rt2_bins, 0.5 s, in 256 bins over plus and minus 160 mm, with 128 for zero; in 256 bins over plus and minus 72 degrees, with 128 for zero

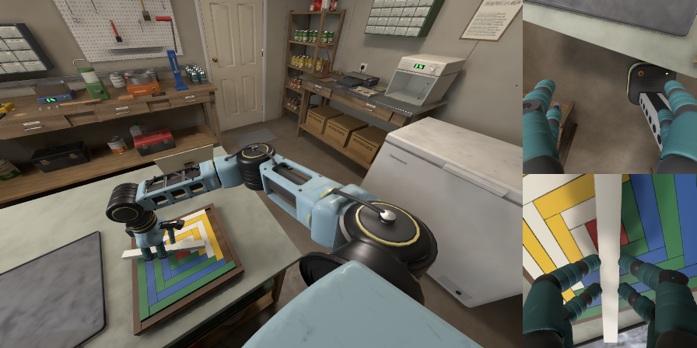R 496 -42 82, 0 0 -100, -78 62 0, 16, tips 19 -16 130, 19 16 130, -19 16 130, -19 -16 130. L 393 410 304, 0 0 -100, 0 -100 0, 112, tips 19 66 131, 19 -66 131, -19 -66 131, -19 66 131. Base. Head -47 42. Camera 110 -62 612, 50 -55 -67, -73 -68 0

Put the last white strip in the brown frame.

0 129 129 128 128 128 128 251 128 128 128 128 128 128 128 128 128 128 128 128 129 129 127 128 128 128 0 128 128 128 128 128 128 128 128 128 128 128 128 118 106 124 128 128
